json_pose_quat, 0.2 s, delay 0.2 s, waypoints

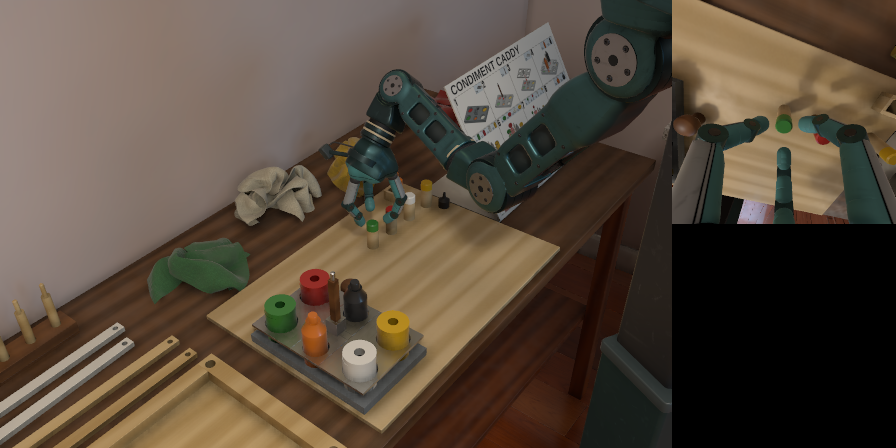R 507 162 90, 0 1 -100, 27 -96 -1, 41, tips 0 -29 152, 25 14 152, -25 14 152. Base. Camera -532 614 887, 76 -28 -59, -37 -93 -5
{"arm": {"position": [0.507, 0.162, 0.090], "rotation": [0.003, -0.991, -0.136, 0.002], "gripper": 0.041, "thumb": [0.000, -0.029, 0.152], "index": [0.025, 0.014, 0.152], "middle": [-0.025, 0.014, 0.152]}, "base": [0.000, 0.000, 0.000]}

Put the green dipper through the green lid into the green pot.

{"arm": {"position": [0.507, 0.162, 0.080], "rotation": [0.001, -0.990, -0.139, 0.002], "gripper": 0.036, "thumb": [0.000, -0.024, 0.152], "index": [0.021, 0.012, 0.152], "middle": [-0.021, 0.012, 0.152]}, "base": [0.000, 0.000, -0.001]}
